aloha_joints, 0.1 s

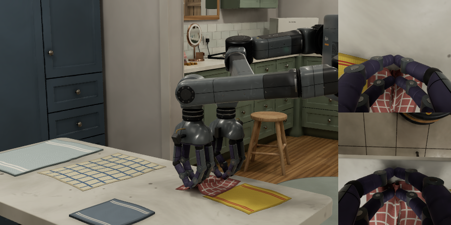R joints 85 -2 -102 83 86 -78 -52, 549 213 760, 0 0 -100, -74 67 0, 0, tips 22 -8 177, 22 7 178, -22 10 177, -22 -10 177. L joints 75 57 -81 75 -97 84 -25, 672 350 785, 0 0 -100, 74 -67 0, 0, tips 22 5 177, 22 -9 178, -22 -7 177, -22 11 177. Torso joints 541. Camera 859 1750 1256, -8 -98 -19, -100 9 -1
[1.301, 0.993, -1.412, 1.303, -1.692, 1.468, -0.435, 0.00, 0.022, 0.005, 0.177, 0.022, -0.009, 0.178, -0.022, -0.007, 0.177, -0.022, 0.011, 0.177, 1.481, -0.028, -1.772, 1.451, 1.507, -1.363, -0.916, 0.00, 0.022, -0.008, 0.177, 0.022, 0.007, 0.178, -0.022, 0.010, 0.177, -0.022, -0.010, 0.177, 0.541]

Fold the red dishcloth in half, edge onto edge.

[1.301, 0.991, -1.412, 1.300, -1.692, 1.468, -0.436, 0.00, 0.022, -0.003, 0.174, 0.022, 0.002, 0.173, -0.022, 0.002, 0.173, -0.022, 0.001, 0.173, 1.479, -0.031, -1.774, 1.445, 1.509, -1.364, -0.918, 0.00, 0.022, -0.002, 0.176, 0.022, 0.002, 0.176, -0.022, 0.005, 0.176, -0.022, -0.002, 0.176, 0.541]
